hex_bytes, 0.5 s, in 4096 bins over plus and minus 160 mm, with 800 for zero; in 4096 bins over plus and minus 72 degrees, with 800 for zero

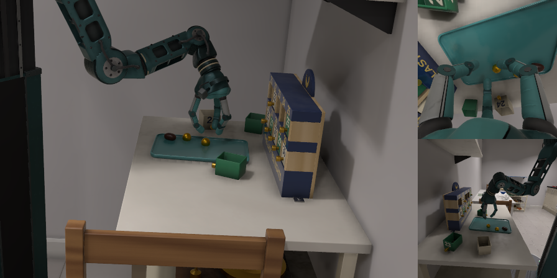R 45 510 1469, 6 100 -1, -68 5 73, 40, tips 0 -26 153, 25 15 153, -25 14 153. Base. Camera 583, 2 35 94, 100 -7 0

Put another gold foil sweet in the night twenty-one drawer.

78C9688577D0826879C4B8008027FD7EB7F07FE8157F07FE800800800
